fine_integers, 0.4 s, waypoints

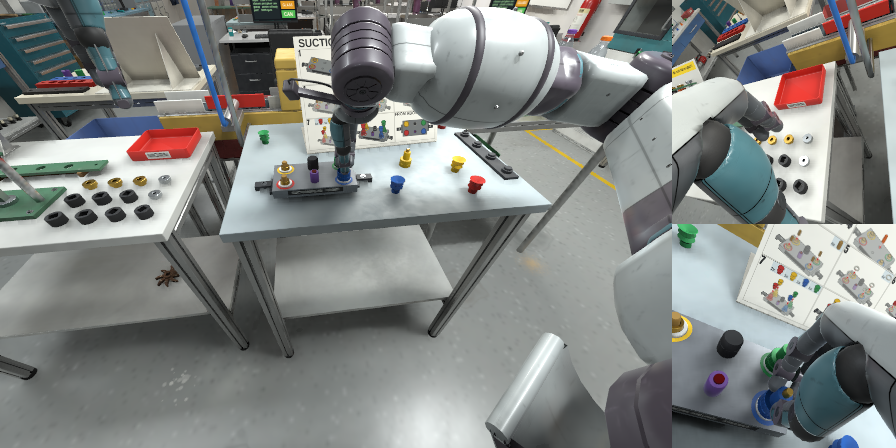R 617 -375 78, 1 0 -100, 74 -68 0, 7, tips 20 44 152, 34 72 155, 9 71 153. L 768 -45 265, 0 0 -100, -100 0 0, 119, tips 22 14 152, 30 -130 154, 6 -130 154. Base. Camera 240 -50 376, 55 -44 -71, -62 -78 0
61696,-37453,7756,28766,12624,85,714,1983,4374,15247,3396,7175,15498,860,7081,15293,76814,-4478,26505,22213,-22215,-3,11900,2153,1355,15194,2991,-12966,15357,582,-13018,15446,0,0,0

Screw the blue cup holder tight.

61704,-37464,7657,28401,13280,-32,774,1984,4271,15248,3354,7236,15504,859,7178,15299,76805,-4511,26495,22204,-22222,2,11900,2153,1355,15194,2991,-12966,15357,582,-13018,15446,-1,-1,2
